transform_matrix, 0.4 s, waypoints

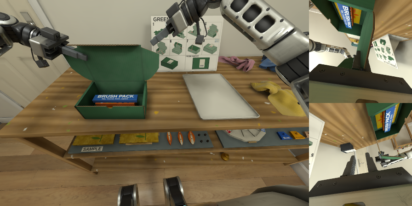R 556 -82 1028, 33 73 -60, -91 41 0, 30. L 543 187 989, -11 -90 -42, 99 -13 1, 3. Base. Head -8 46. Camera 119 -13 1143, 69 -10 -72, -15 -99 0
right matrix: -0.241 -0.914 0.327 0.556 -0.552 0.407 0.728 -0.082 -0.798 -0.005 -0.602 1.028; gripper: 0.030
left matrix: 0.065 0.992 -0.108 0.543 0.415 -0.125 -0.901 0.187 -0.908 0.014 -0.420 0.989; gripper: 0.003
base: 0.000 0.000 0.000
head: -0.148 0.804

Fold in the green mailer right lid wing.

right matrix: -0.210 -0.873 0.440 0.551 -0.368 0.487 0.792 -0.089 -0.906 0.004 -0.424 0.970
left matrix: 0.051 0.993 -0.110 0.543 0.420 -0.122 -0.899 0.187 -0.906 -0.001 -0.423 0.983; gripper: 0.000
